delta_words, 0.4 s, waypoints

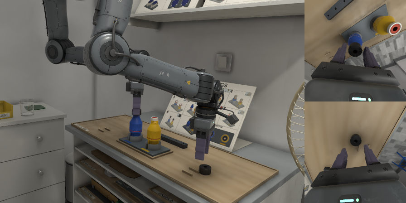R 182 324 797, 0 100 0, -41 0 -91, 52. L -50 248 1026, 0 100 0, 1 0 -100, 52. Base. Camera 398, 1 20 98, 100 -6 0

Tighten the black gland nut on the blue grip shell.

R right 12 down 8 near 11 ccw 6 L down 2 away 1 tipaway 0 close 25 B500500500
